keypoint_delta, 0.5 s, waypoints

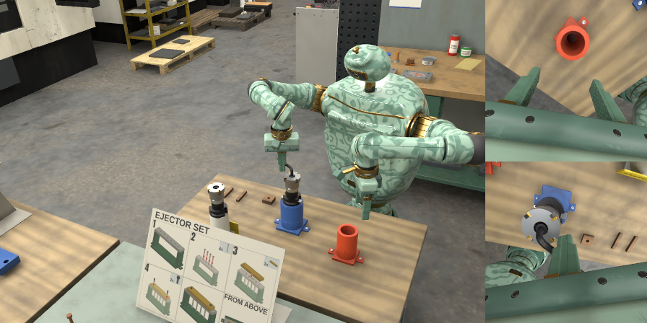R 85 801 1278, 0 100 0, -100 0 4, 0. L 311 836 1084, -1 100 -2, 1 2 100, 74. Base. Camera 1035, -3 52 86, 100 6 0

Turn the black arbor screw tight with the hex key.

R557500446501499502501499502 L501500499500501500500501500 B500500500
